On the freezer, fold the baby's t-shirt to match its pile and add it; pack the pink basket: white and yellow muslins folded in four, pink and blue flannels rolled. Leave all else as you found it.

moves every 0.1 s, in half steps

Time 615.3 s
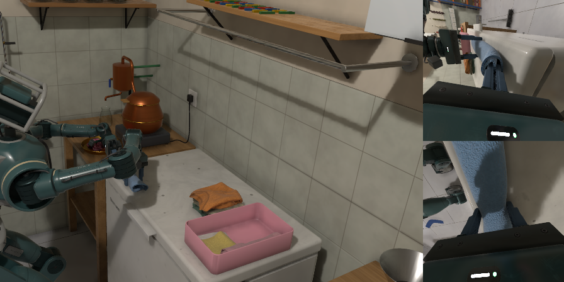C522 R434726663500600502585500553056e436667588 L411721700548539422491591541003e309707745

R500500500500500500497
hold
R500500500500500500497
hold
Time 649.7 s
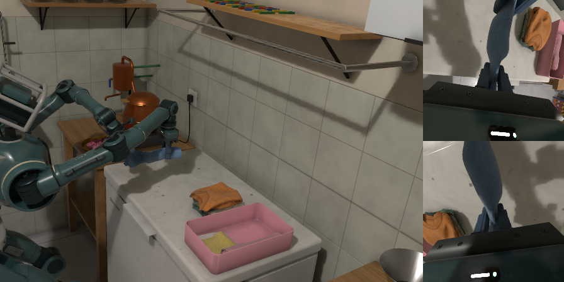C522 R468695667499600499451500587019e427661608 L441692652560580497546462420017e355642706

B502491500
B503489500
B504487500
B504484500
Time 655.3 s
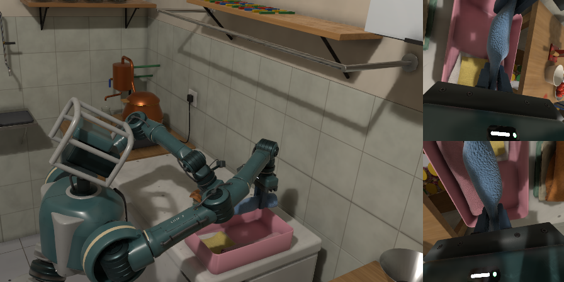C522 R558696581499600499451500587019e517661522 L531693566560580497546463420017e445642620

R500512497 L500508497
R500512497 L500508497
R501510496 L500510497
R500510497 L500510497497500500500
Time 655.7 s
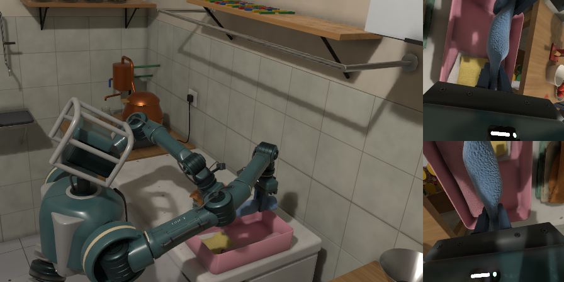C522 R558698580499600499450500587019e519662520 L531695565560580497546462420017e446643620

R501512498 L498508499
R501512498 L498508499
R500512497498500499500 L500510497
R500512497 L500510497
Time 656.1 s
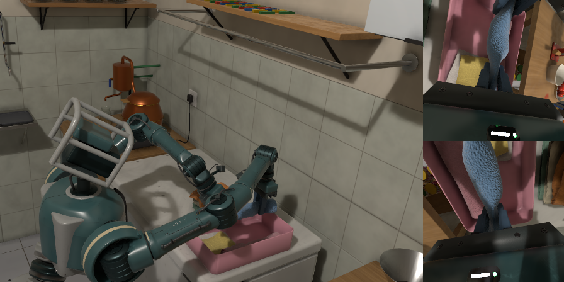C522 R557701580499600498450501587019e520663519 L531697565560580496546462420017e446644620

R501510498 L500508497
R501510498 L500508497
R501510498498498499500 L500508497
R501512498 L498508499
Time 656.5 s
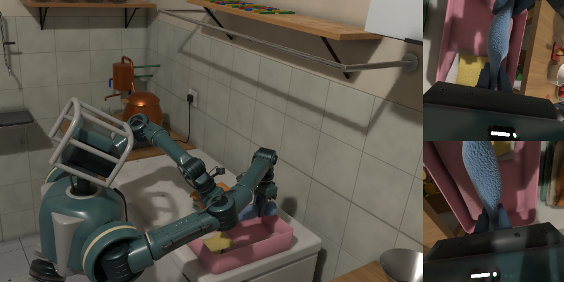C522 R558703579500600498450502587019e521664518 L531699564560580496546462420017e447644620

R500512500498500499500 L498508499
R501512498 L498508499
R501512498 L500510497498500499500
R501512498498500499500 L500510497
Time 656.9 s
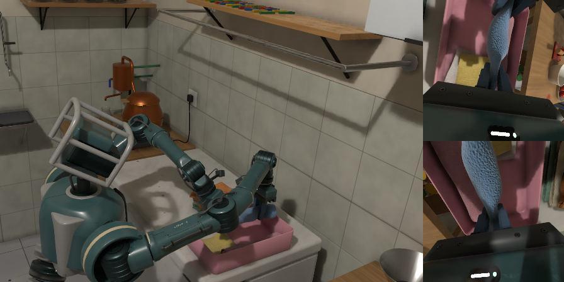C522 R558706579500600497450503587019e521665517 L531701564560580496546461420017e447645620

R501510498 L498508499
R500510500498500499500 L498508499
R501512498 L500510500
R500512500498498499500 L500510500
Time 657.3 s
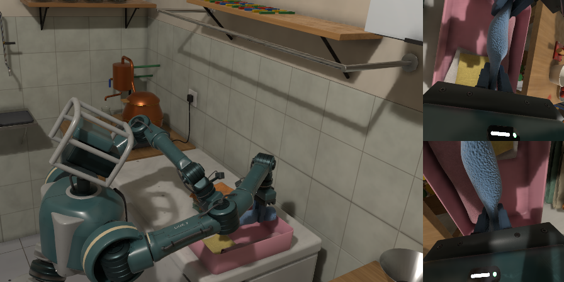C522 R558708579500600496451504587019e522666517 L531703564560580496546461420017e447645620

R500510500497498497500 L498510499
R500510500 L498510499
R500512500498500499500 L498510499497500500500
R501512498497500497500 L500508497
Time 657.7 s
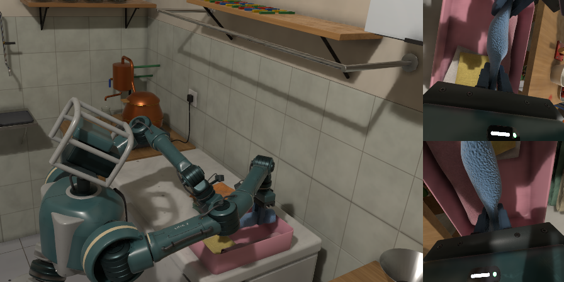C522 R558711579502600494450506587019e522667517 L531705564560580495546460420017e448646621

R500512500 L500508500
R500510500498500499500 L500508500
R503512500497500497500 L498510499
R502512501 L498510499
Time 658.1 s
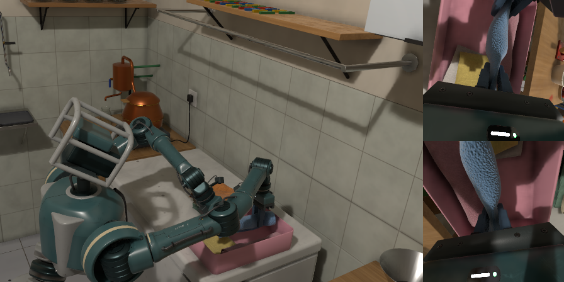C522 R558713579503600492450509586019e522668517 L531707563560580495546460421017e448647621

R500512500496500499500 L498510499
R501510498 L498510499
R500510500498500499500 L500510500498500499500
R500510500 L500510500
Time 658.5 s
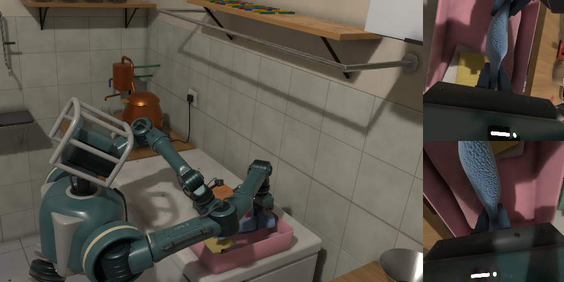C522 R558716579504599490451510586019e522669518 L531710563561579494545459421017e449648621

R500512500498500499500 L500508500
R501512498497500497500 L498508499
R500512500498498499500 L498508499
R500510503 L500508500500498500497
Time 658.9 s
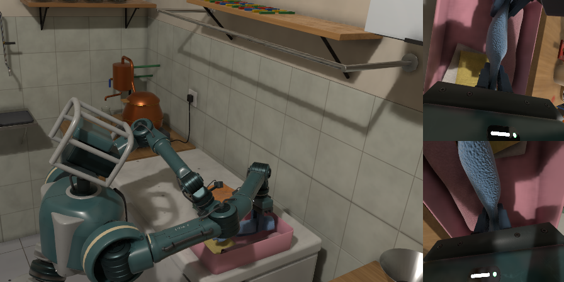C522 R558718578504599489450512586019e522670518 L531712563561579494546459421017e449649621

R500510503 L500510500502498501508
R497512503 L499510502502498501508
R497510503500498500500 L499508502
R498508506500496500500 L497506503502498501500
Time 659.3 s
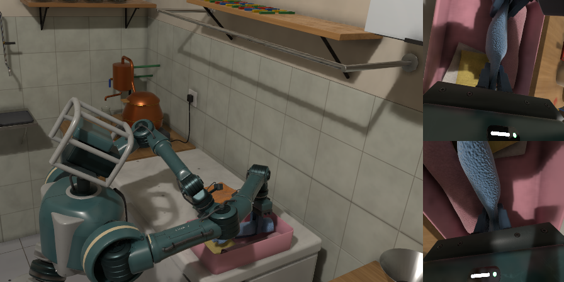C522 R557720579504599489449511585019e523671518 L531714564560580496547460421016e450649620

R496508507500496500500 L496506505503496503500
R496508507501496498500 L497506503503496503500
R496508507503496500500 L497506503503496503500
R496510507502496501500 L497508503503496503500
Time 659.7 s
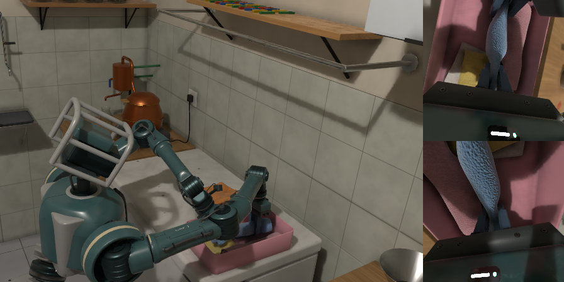C522 R556722581505599490447511584019e523672518 L530715564559581499549463421016e451649619

R496510507503496503500 L497508503504496501500
R496508507505496504500 L496508502504496501500
R498508506509494505500 L496508502505496504500e503492484
R496510507512494507500 L497508503506494505500e505492481
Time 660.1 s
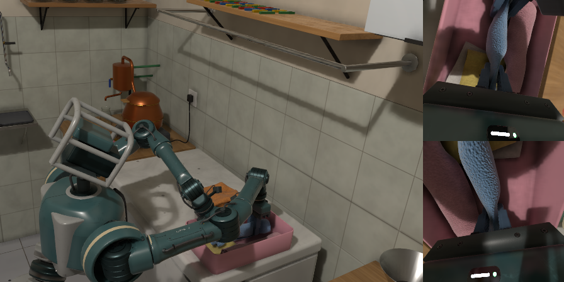C522 R555724582501600495444505583019e523674518 L530717565558582505553467422016e451649617

R498508506512496507500 L499506502505496504500
hold
hold
hold
R501502498500500500523 L500500497500500500526
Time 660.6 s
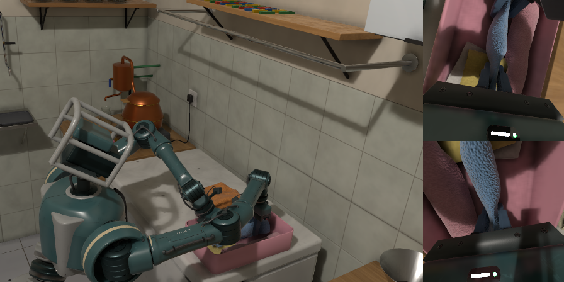C522 R555725583499600499443500582019e524675516 L530718565557582506554469422016e452648616

R505502494 L504500493
R509502486500500500521 L509500486500500500525
R509496486 L507496488
R505488491500500500504 L505490491502500501508
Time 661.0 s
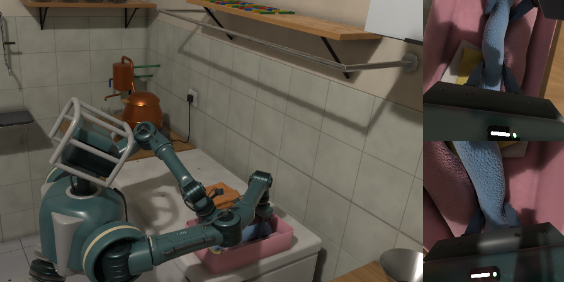C522 R557725581499600499443500582045e525675514 L531718563557582506554469422045e453649614

R502480494 L504482495
R502478494 L504478495
R504478495 L504478495
R504478495 L504480495
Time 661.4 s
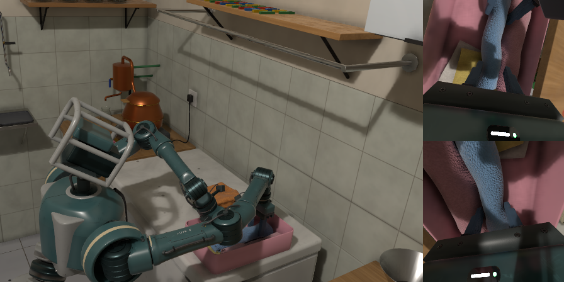C522 R557720579499600499443500582046e525673513 L532713562556582507554470422046e453648612

R503480497 L503482497
R501482496 L503480497
R501482496 L503480497
R503480497 L501480496
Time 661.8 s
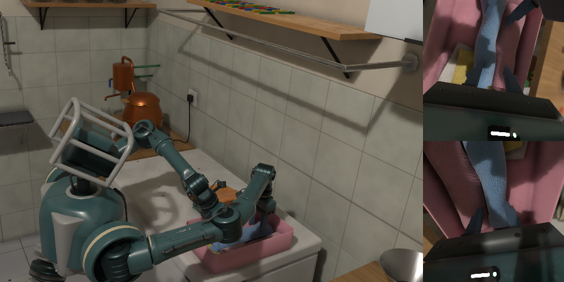C522 R558716579499600499443500582046e524671513 L532709561556582507554470422046e453646612

R501480498 L500482497
R500480500 L499482502
R501480498 L499480502
R501480498 L497480500
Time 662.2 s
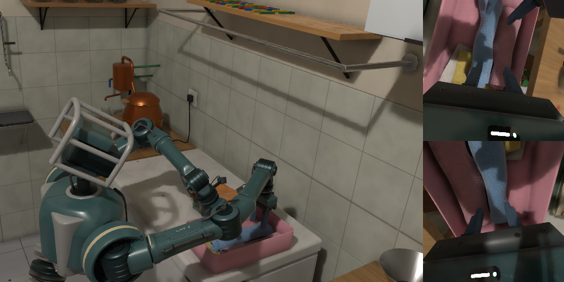C522 R558712578499600499443500582046e524669514 L532705561556582507554470422046e452645612

R501480498 L496482499
R501480498 L496482499
R501480498 L496482499
R501482498 L494482501
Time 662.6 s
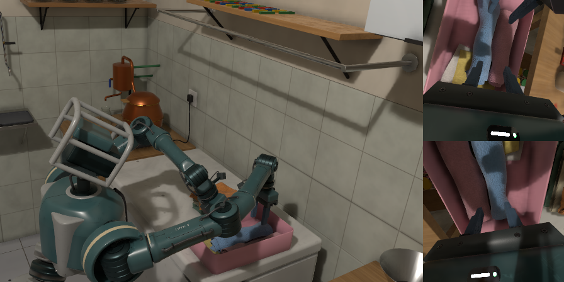C522 R558708578499600499443500582046e523667515 L531701561556582507554470422046e450643612

R501482498 L493482499
R501480498 L492482501
R498480499 L492482501
R500480500 L492482501
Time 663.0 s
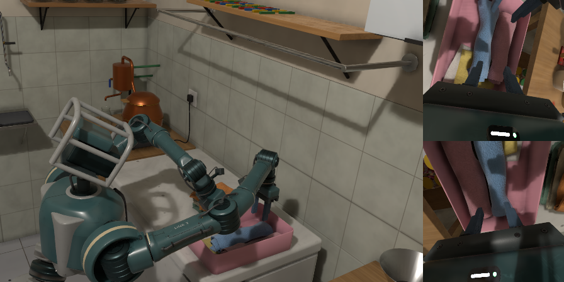C522 R558703578499600499443500582046e522665515 L529697561556582507554470422046e449641613

R501480498 L489482501
R500480500 L487482503
R500480500 L487482503
R500482500 L489484501
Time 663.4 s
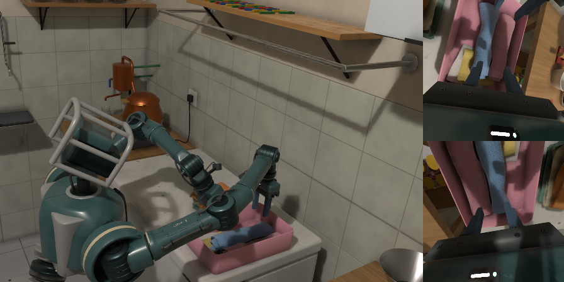C522 R559698578499600499443500582046e521663517 L527693561556582507554469422046e447640614

R500488500 L492490501
L497498500
hold
hold
hold
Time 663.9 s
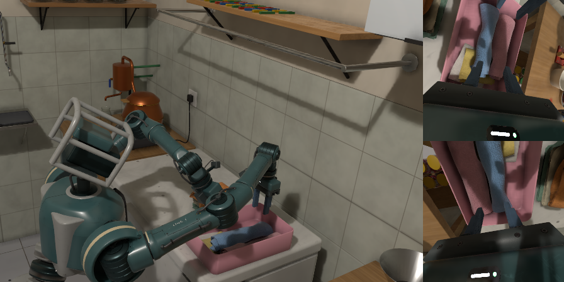C522 R559697578499600499443500582046e520662517 L526692561556582507554470422046e446639614

R497492482500502500503 L476492514501506506503
R494486464501502498505 L450486526503514513506
R485486462503502497500 L441484531506516515500
R480492471503502497506 L445486529506516515503e465492536
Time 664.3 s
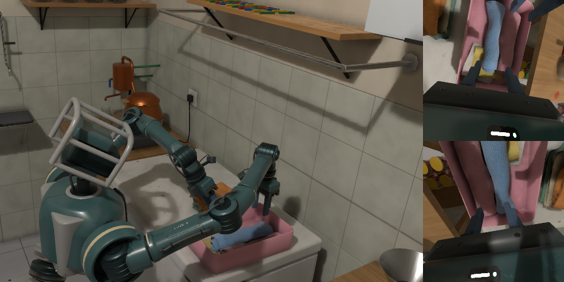C522 R557695572500600500444500583046e523661509 L517689566551586504550475417052e441638621

R476496475 L446486531506516515500
R472498480503502497508 L448486532506516515504
R471500481 L449488530504516517500
R471500479503500497500 L453492529503518515500
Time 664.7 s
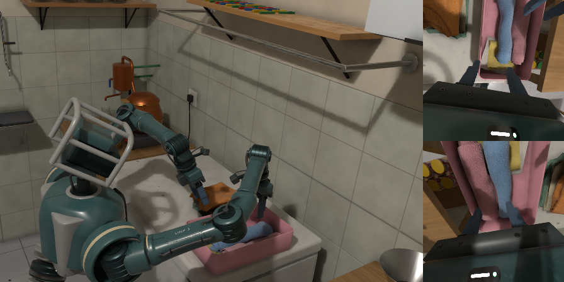C522 R552694568502600502445500583054e525661499 L507686572542591502542482411059e434638628

R470500480504500495500e503492461 L457494530504518514500
R470500480502500494503 L459494531505518512503
R470500480501500496500 L460496529504518511500
R470500480503502497500 L462496531504520511500
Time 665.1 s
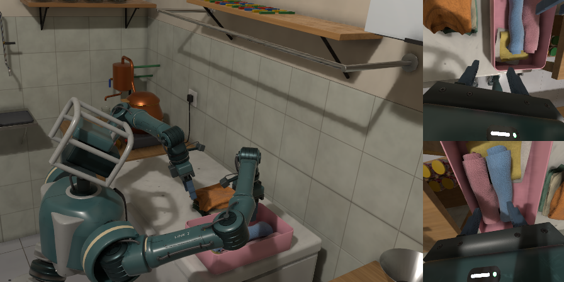C522 R544694563506600504445500583057e526660490 L496685579532595500529490405062e428640635

R468500479503502497500 L463496529504522511500
R467500478503500497503 L463496529504522508500
R467500478503500497500 L463498529504520508500
R467502478503500497500 L463498529504520511503
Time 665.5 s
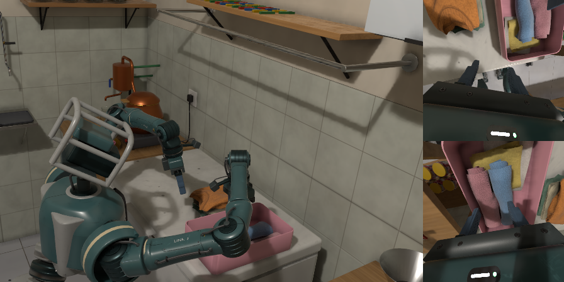C522 R537694558509599506446500584060e526660483 L488684586525597498514494401062e423643641

R464502478503500497500 L464498528504522511500
R464502478504500495504 L467496527504522508500
R464502478504502495500 L466496529504522508500e474506515
R465502476501502496500 L469498529505520509500
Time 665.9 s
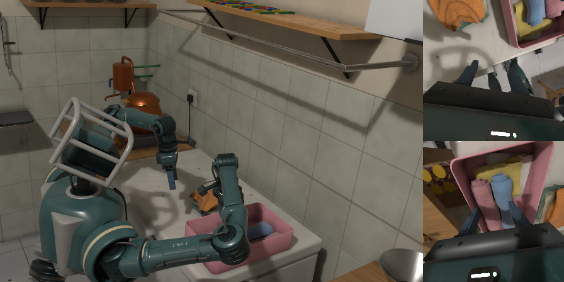C522 R530695554513599508446500584064e525661476 L481684591519598497500497400065e418645645

R462502477501500496500 L469498529504520511500
R461502475503500497503 L470498527502520510503
R461504475503500497500e492494472 L471500528504522508500
R462504474503502497500 L474500528505522509504
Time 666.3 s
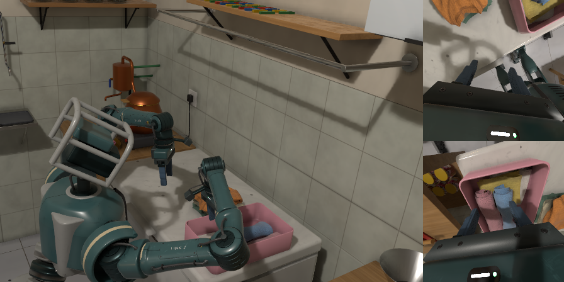C522 R520695548516598510446500584067e524660471 L473683598510599497482499402068e414648648

R459504474503502497500 L476498527504522511500
R458504473503500497503 L478498526502520510500
R458504473504500495500 L478500526504520508500
R459504474 L480500525504520508500
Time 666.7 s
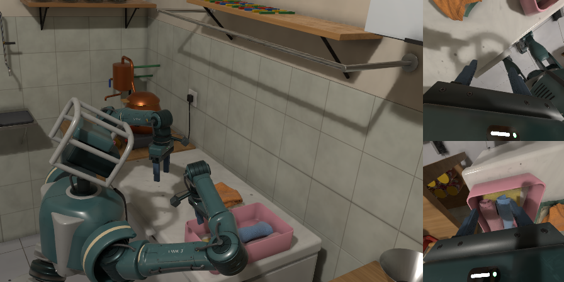C522 R511696542520597513447500585070e522660465 L468683604503600499466500406069e411650650

R476504485500500497500 L487500515503512505500
R493502496
hold
hold
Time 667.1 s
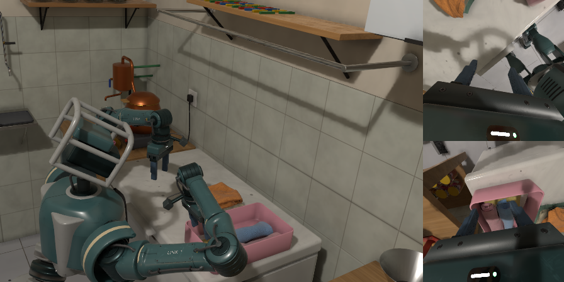C522 R508697540521597513447500585070e522659464 L466683606500600500461500408069e410651651

R496488492500500503505 L491494505500502500506
R491478485499500504510 L478490511500506500511
R488474483497500503500 L473488511500506500500
R488476483497500503506 L473488511500506500506
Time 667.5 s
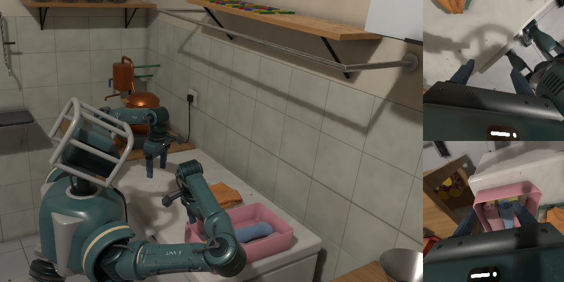C522 R506693537519597512447500585080e521658463 L463681608500600500458500409080e407651652

R491476482 L473488511500506500500e467490502
R491476482497500503505 L473488511500506500505e463484498
R488476483497500503500 L474488512500506500500e469492500
R488476483497500503505 L474490512499506502505e475500502
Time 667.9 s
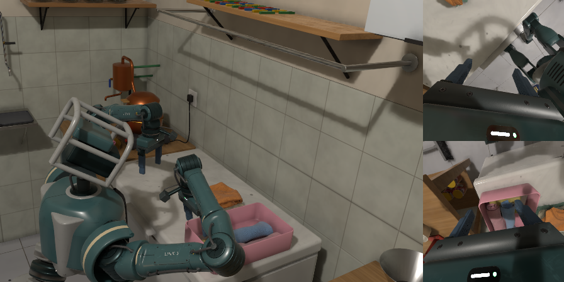C522 R504687533517598511447500585090e519657461 L457679610501600500454500411090e400650652

R491476482497500503500 L473488511
R490476484499500504505 L473488511502504501505
R488476483499500504500 L474488512502506501500e473498501
R490476481497500503505 L474488512500506500505e466494498
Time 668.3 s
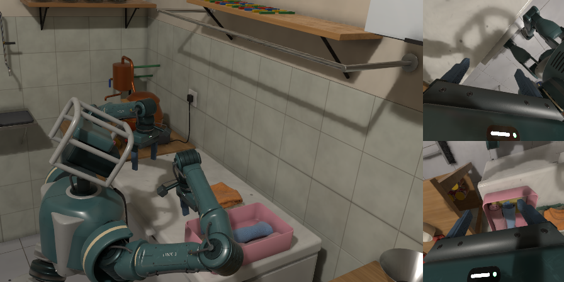C522 R501682529514599510447499585100e518655459 L451676613500600500451500413100e394650653

R490476481e488486490 L473488511500506500500e470498499
R490476484497500503505e485482487 L473488511500506500505
R490476484e486484489 L474488512500506500500
R490478484497502503500 L475490511500506500500
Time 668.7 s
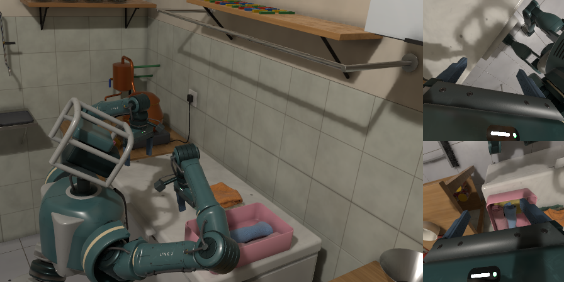C522 R499677526512599508447499585110e515652457 L445673615500600500447500415110e388650653

R493488489 L485494506
R498496496
hold
hold
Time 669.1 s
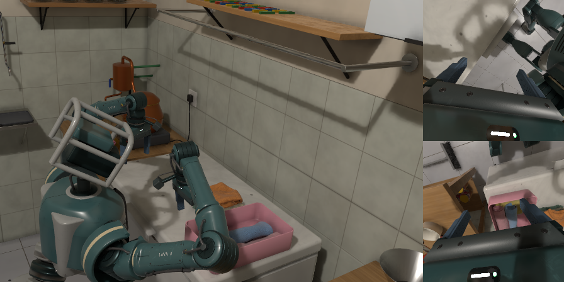C522 R498675524511599507448500585110e515652456 L443673616500600500445500416110e387651654

hold
hold
hold
hold
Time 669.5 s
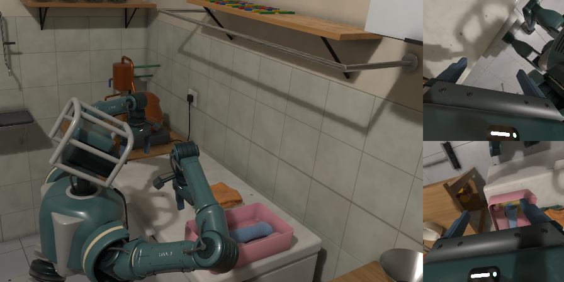C522 R498675524511599507448500585110e515652456 L443673616500600500446500416110e387651654

hold
hold
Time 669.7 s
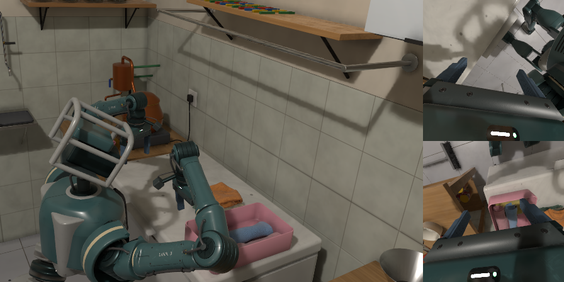C522 R498675524511599507448500585110e515652456 L443673616500600500446500416110e387651654

hold
hold
hold
hold
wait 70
done
